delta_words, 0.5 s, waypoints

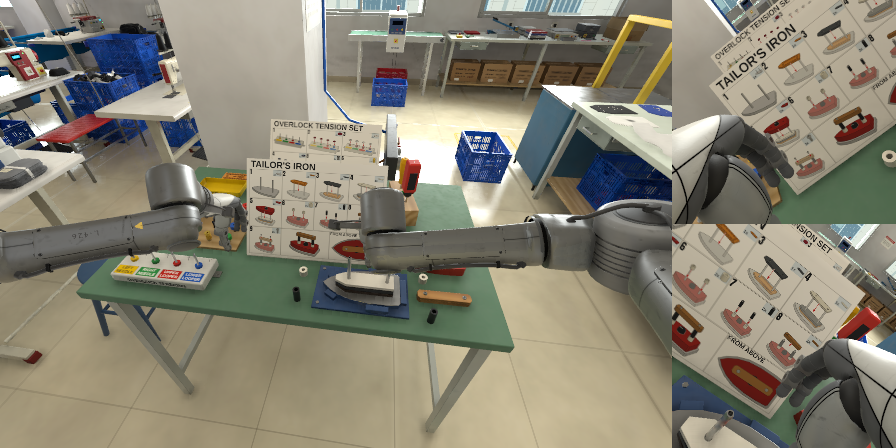R 80 521 515, 0 100 0, 14 0 99, 65, tips 12 10 134, 26 91 135, 7 91 135, -11 43 71. L -245 486 528, 0 100 0, -14 0 -99, 52, tips 13 -17 134, 26 -85 135, 7 -85 135, -11 -43 71. Base. Head 8 40. Camera 688, 0 65 76, 100 0 0

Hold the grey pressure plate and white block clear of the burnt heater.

R down 35 tipaway 0 close 1t500500500i500500500m500500500r500501500 L right 0 open 1t500500500m500500500r500500500 B500500500
